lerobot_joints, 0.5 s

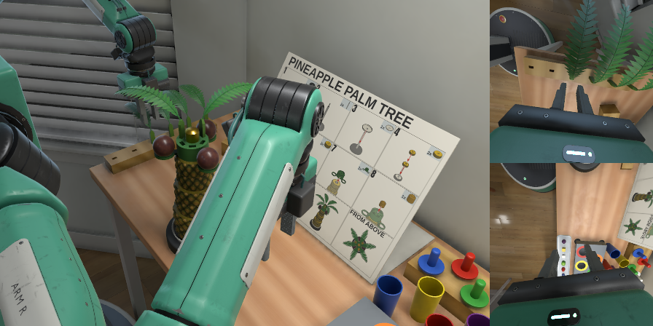R joints 113 102 -88 125 -79 113 -75, 327 -522 242, 0 0 -100, 98 17 0, 51. L joints 116 26 -120 119 104 -60 -10, 462 63 109, 0 -7 -100, 100 -6 0, 21. Torso joints 566. Camera -1 -835 727, 52 60 -61, 76 -65 0
{"right_j1.pos": 113.5, "right_j2.pos": 102.3, "right_j3.pos": -87.6, "right_j4.pos": 125.0, "right_j5.pos": -79.0, "right_j6.pos": 113.4, "right_j7.pos": -75.2, "right_grip.pos": 47, "left_j1.pos": 115.8, "left_j2.pos": 25.8, "left_j3.pos": -120.1, "left_j4.pos": 118.9, "left_j5.pos": 103.8, "left_j6.pos": -59.7, "left_j7.pos": -10.0, "left_grip.pos": 19, "t1.pos": 566.4}

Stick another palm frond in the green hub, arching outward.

{"right_j1.pos": 113.5, "right_j2.pos": 102.2, "right_j3.pos": -87.6, "right_j4.pos": 125.0, "right_j5.pos": -79.0, "right_j6.pos": 113.5, "right_j7.pos": -75.1, "right_grip.pos": 47, "left_j1.pos": 114.6, "left_j2.pos": 24.9, "left_j3.pos": -121.8, "left_j4.pos": 118.7, "left_j5.pos": 102.0, "left_j6.pos": -57.9, "left_j7.pos": -9.2, "left_grip.pos": 19, "t1.pos": 565.8}
